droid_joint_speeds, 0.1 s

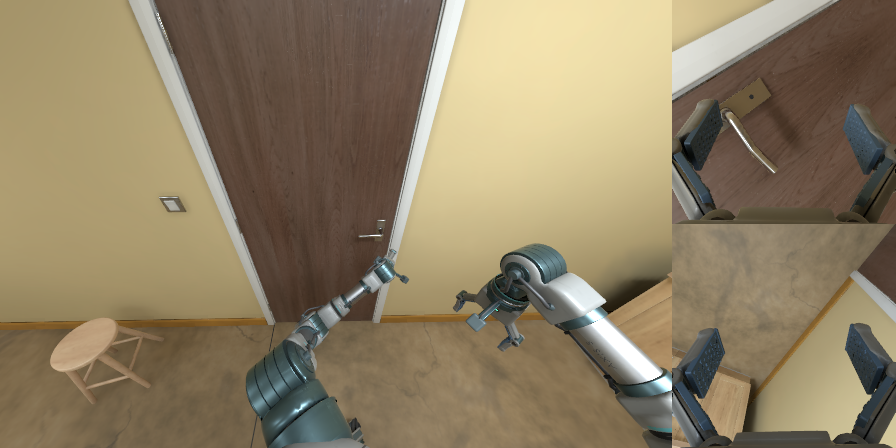R joints 107 2 -81 77 -75 103 -102, 446 85 1275, 0 0 -100, 0 100 0, 96. L joints 21 29 -3 94 -4 -72 108, 599 495 1000, 62 48 -62, -69 -3 -72, 96. Torso joints 485. Base. Head 56 41. Camera 37 74 1797, 43 63 -65, 83 -56 0

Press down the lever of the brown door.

[0.01, 0.00, 0.00, 0.00, 0.00, 0.00, 0.00, 0.00, 0.42, 0.19, 0.11, -0.21, -0.07, -0.53, 0.98, 0.00, -0.003, 0.000, 0.000, 0.00, 0.00, 0.00]
